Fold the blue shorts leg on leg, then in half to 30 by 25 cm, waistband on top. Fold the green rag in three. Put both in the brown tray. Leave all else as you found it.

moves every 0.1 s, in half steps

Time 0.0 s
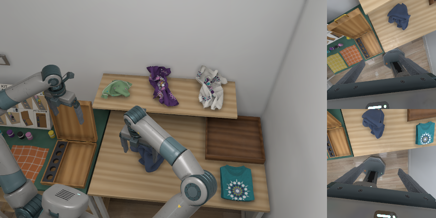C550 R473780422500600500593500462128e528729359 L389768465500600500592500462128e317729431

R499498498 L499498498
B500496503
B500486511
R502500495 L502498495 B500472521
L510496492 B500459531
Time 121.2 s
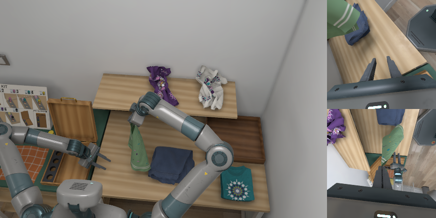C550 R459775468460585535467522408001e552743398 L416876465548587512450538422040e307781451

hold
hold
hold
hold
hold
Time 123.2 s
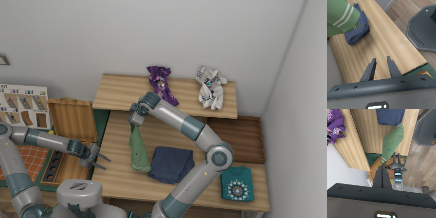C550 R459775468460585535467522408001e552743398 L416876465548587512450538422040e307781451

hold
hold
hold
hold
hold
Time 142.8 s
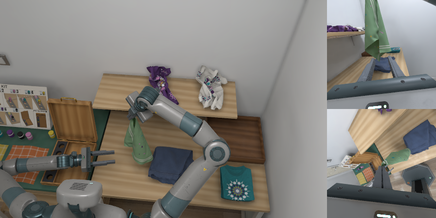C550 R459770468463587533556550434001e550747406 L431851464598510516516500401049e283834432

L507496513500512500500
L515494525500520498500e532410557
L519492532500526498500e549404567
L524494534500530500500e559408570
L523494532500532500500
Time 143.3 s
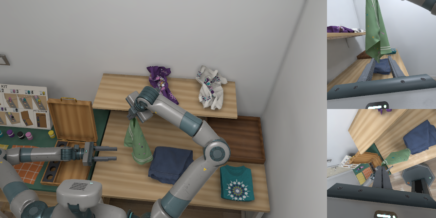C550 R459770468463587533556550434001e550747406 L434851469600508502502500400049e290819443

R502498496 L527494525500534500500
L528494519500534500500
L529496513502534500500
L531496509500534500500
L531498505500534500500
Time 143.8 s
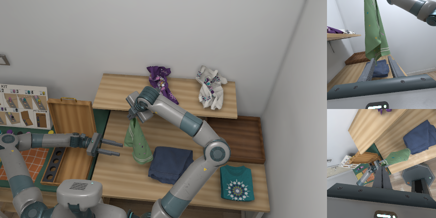C550 R459770468463587533556550434001e550747405 L439850474597508477477500403049e305808455

L532496501500534498500
L534498497500534498500
L535496492500532498500
L539498486500522500500
L544500481500512500500
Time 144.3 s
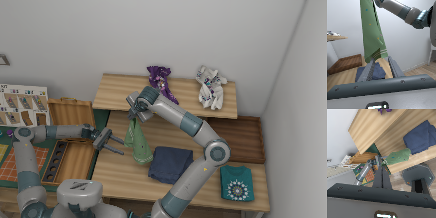C550 R459770468463587533556550434001e550747405 L447850474589507455455500411049e322806464

L548500477
L548500475
L542500474e529506511
L536502474e525506510
L526502479e519500506
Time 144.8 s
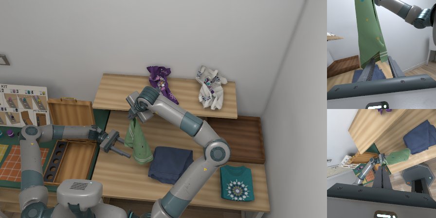C550 R459770468462587533556550434001e551747405 L456850469588507453453500412049e328807467

Re498500500 L518500484e515504505
hold
L503498494
hold
hold
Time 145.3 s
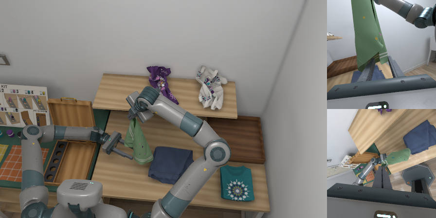C550 R459770468462587533556550434001e550746405 L459851467588507453453500412049e330807467

L500498498
hold
L500498496502500500489
L497498492
L495498490500500500488
L493498489
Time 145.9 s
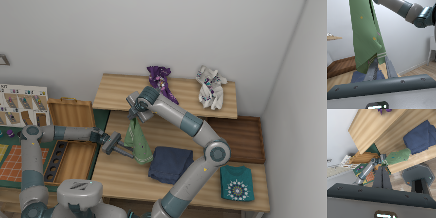C550 R459770468462587533556550434001e550746405 L458850466588507453453500412026e329807467

L493498487500500500490
L492498485500500500490
L492498485500500500492
L493498487
L493498489500500500495
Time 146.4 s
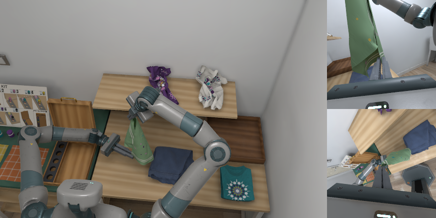C550 R459770468462587533556550434001e550746405 L457850464588507453453500412002e327807466

L495498490
hold
hold
hold
hold
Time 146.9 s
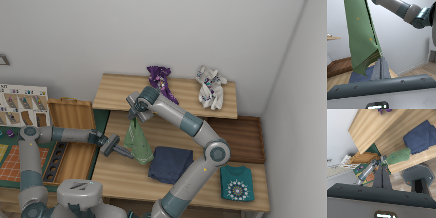C550 R459770468462587533556550434001e550746405 L457850463588507453453500412002e326807466

hold
hold
hold
hold
hold
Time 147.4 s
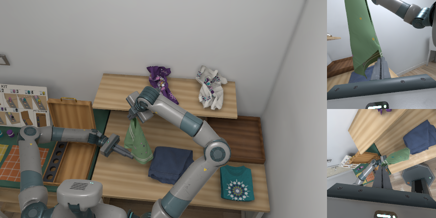C550 R459770468462587533556550434001e550746405 L457850463588507453453500412002e326807466

hold
hold
hold
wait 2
R498498500498504502500 L498498496502496502500
R498498504496510504500 L498496496503490506500
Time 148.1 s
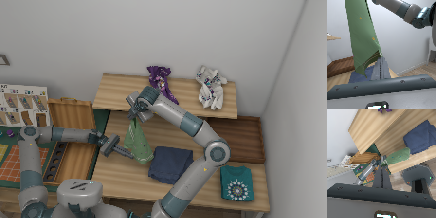C550 R459770468462587533556550434001e550746405 L457851463588507454454500411002e326807466

R499498510495518507500 L500494496503480510500
R499498514491524509500 L500490496501474512500
R500498516491526511500 L500490496501470514500
R498500516489528513500 L498490496502470516500
R498500518489528513500 L496490496502470516500
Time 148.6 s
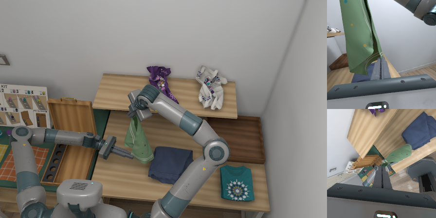C550 R459770472462586534541548423001e550746405 L457849462594516470470498405002e318803462

R498500518489530513500 L495488494502468516500
R496500521489530511500e490492503 L493488493504468516500
R496500521491530511500e488490501 L493488493504468516500
R494500519491530511500 L491488493504470516500
R494500519491530513500 L491488493502470516500
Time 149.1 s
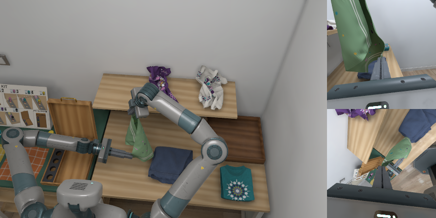C550 R459771476462585535519544412001e548744405 L456847461596527493493498400002e311801458

R494500521489530513500 L491488493502470516500
R494502523489530513500 L491486491502468516500
R494502523489528513500 L489486491502468516500
R492502521489528513500 L487486491502470516500
R492504521491528513500 L487486489494474519500
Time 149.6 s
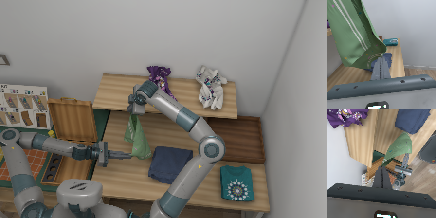C550 R457771481461585537495538408001e546744407 L453845460591538514516499401002e309802457

R490506523491528513500 L486486485486480520500
R488508525491528513500 L484484482480482522500
R487510527491528513500e483492510 L484484480478484522500
R485514528491528513500 L482484478478484522500
R483518528493528513500 L480482478476484523500
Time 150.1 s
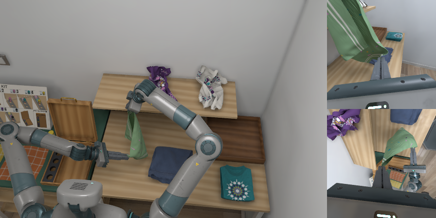C550 R455774487461584539473530408001e543742408 L450842457582554520530490405002e314786457

R481522528491528513500 L477482476476486523500
R479524530491528515500 L477480474476486523500
R477526530491528515500 L475480474476486521500
R475528531493528515500 L475480474476484521500
R473530529493528513500 L473480475476484523500
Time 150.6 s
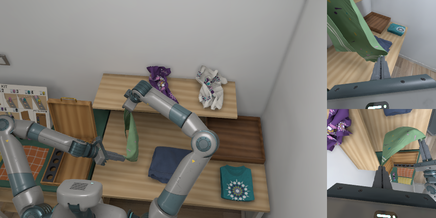C550 R450779494461582541452520415001e539742412 L445838452570569518543479412002e318766451

R473532529493528513500 L473480475476484523500
R473532527491528513500 L471482475476486523500
R472534525491528513500 L471484475476486523500
R470534525491528515500 L469484475476486521500
R470536523493528515500 L469484475478484520500
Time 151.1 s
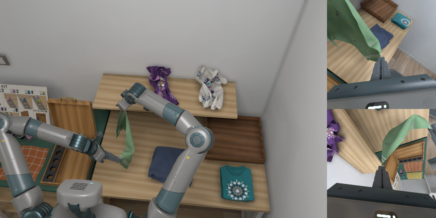C550 R444787500462581544434509426001e534741415 L439834448556582512556473422002e321753445

R470538521493528515500e472494517 L469484475480482520500
R470538519493526515500e469492515 L468486477482478520500
R468540519495526515500e467494515 L466486477484476520500
R468542519495526515500 L464488480484474520500
R464544520497528514500 L462486482486474520500
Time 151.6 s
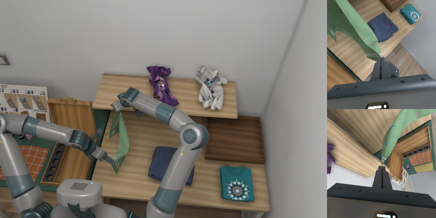C550 R438796505462579548420498440001e528740418 L432831443542590508571472435002e322747440

R464548520495528515500 L460488482486474520500
R462550518495526515500 L456488480486474518500
R461552516495526515500 L454488481486474518500e500476478
R461554516497526514500 L454488483486474518500
R461556516497526514500 L454490483486474518500
